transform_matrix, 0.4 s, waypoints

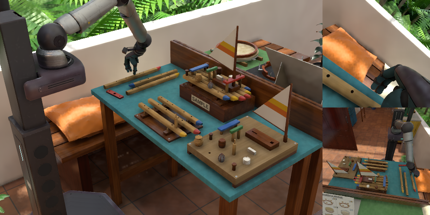R 565 249 49, 0 -1 -100, -1 100 -1, 32, tips 15 23 124, 24 70 125, 6 70 125, -10 40 66, -21 39 59. Base. Camera -476 -1471 986, 50 70 -50, 80 -59 -3
matrix: -1.000 -0.013 -0.001 0.565 -0.013 1.000 -0.006 0.249 0.002 -0.006 -1.000 0.049; gripper: 0.032; thumb: 0.015 0.023 0.124; index: 0.024 0.070 0.125; middle: 0.006 0.070 0.125; ring: -0.010 0.040 0.066; little: -0.021 0.039 0.059
base: 0.000 0.000 0.000

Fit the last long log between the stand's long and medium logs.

matrix: -1.000 -0.013 -0.002 0.564 -0.013 1.000 -0.006 0.247 0.002 -0.006 -1.000 0.048; gripper: 0.036; thumb: 0.015 0.022 0.124; index: 0.024 0.072 0.125; middle: 0.007 0.072 0.125; ring: -0.010 0.041 0.065
